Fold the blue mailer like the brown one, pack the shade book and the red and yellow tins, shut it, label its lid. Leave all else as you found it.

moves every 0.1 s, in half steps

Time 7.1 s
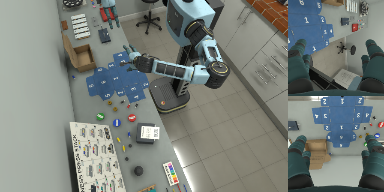C564 R453637434500600500533500406112t519434631i519566631m481566631r481434631e492599498 L476668390458560568491422562112t519566631i519434631m481434631r481566631e575637339

L378468568597426519500e461524498
L380502522590410501500e461530498
L391548482577398481500e460532500
L412594453562392462500e456538502
L437630444547392445500e448536506
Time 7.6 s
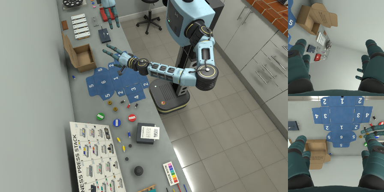C564 R453637434500600500533500406112t519434631i519566631m481566631r481434631e492599498 L449672394415522547470405491112t519566631i519434631m481434631r481566631e566642339

L464646452528400433500e437528510
L489644474511414423500e422520516
L519634502499432416500e415510523
L551624529490452407500e408506531
Re497502498 L579610548487470405500e414504533
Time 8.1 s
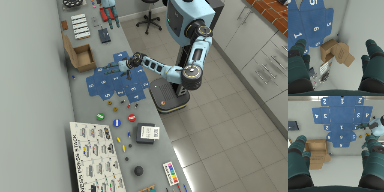C564 R453637434500600500533500406112t519434631i519566631m481566631r481434631e492599499 L448698389421561507442428462112t519566631i519434631m481434631r481566631e552646342

L601592559486484406500e424504533
L611570562486496413500e429506537
L611548559487504422500e439508534
L600530551488508433500e448506531
L581516542491510446500e462504524
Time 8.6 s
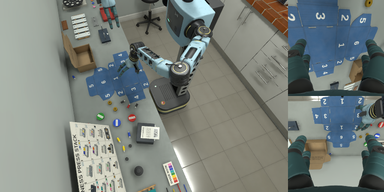C564 R453637434500600500533500406112t519434631i519566631m481566631r481434631e492599499 L471714401471596495411471464112t519566631i519434631m481434631r481566631e540647348

L558508529494508462500
L535502517497506478500
L517500508
hold
L503500502
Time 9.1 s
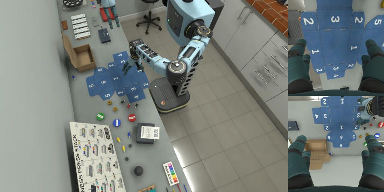C564 R453637434500600500533500406112t519434631i519566631m481566631r481434631e492599498 L477715403483598494407482468112t519566631i519434631m481434631r481566631e536647350

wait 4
L502498504
L504498505
hold
L503498502
hold
hold
hold
R504502501498498499500
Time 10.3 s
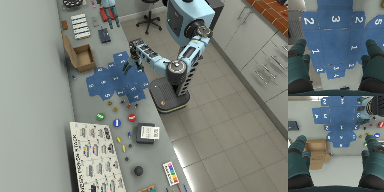C564 R453637434500600500533500406112t519434631i519566631m481566631r481434631e492599498 L478715404483598494407483468112t519566631i519434631m481434631r481566631e536647350

R510510490492494494500
R519524472482488484500e485512503
R532540449466480472500e474522508
R547548425449472458500e463532512
R564548403430470447500e453544519
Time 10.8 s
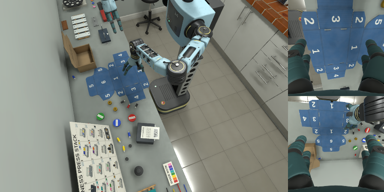C564 R458642427514598486541481411112t519434631i519566631m481566631r481434631e489602500 L478715404483598494407483468112t519566631i519434631m481434631r481566631e536647350

R576532387413476436500e445556526
R579504377399490425500e437570533
R569468374390508413500e435584539
R537434382390532403500e434594540
R485414401399558392500e439604544
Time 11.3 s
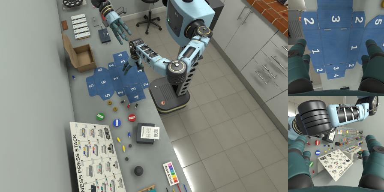C564 R473641400556550434517415450112t519434631i519566631m481566631r481434631e477615505 L478714404483598495407483468112t519566631i519434631m481434631r481566631e536647350

R425420427416580380500e444614547
R366456458441596369500e451624554
R322518492471602360500e461632558
R304596529502600353500e473632568
R313676571529590346500e487630583
